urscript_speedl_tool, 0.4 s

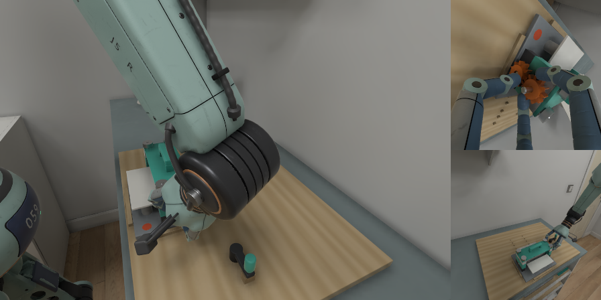R -74 314 331, -32 75 57, -30 -65 70, 29, tips 0 -16 144, 24 10 147, -23 9 146. Base. Camera 1237, 1 49 87, 100 -3 0

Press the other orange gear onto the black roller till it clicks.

speedl(in_tool([0.001, -0.020, -0.019, 0.00, 0.00, 0.00]), a=5)
rq_move(166)
set_thumb([0.000, -0.036, 0.004])
set_index([0.032, 0.020, 0.006])
set_middle([-0.033, 0.022, 0.007])
set_base([0.000, 0.000, 0.000])
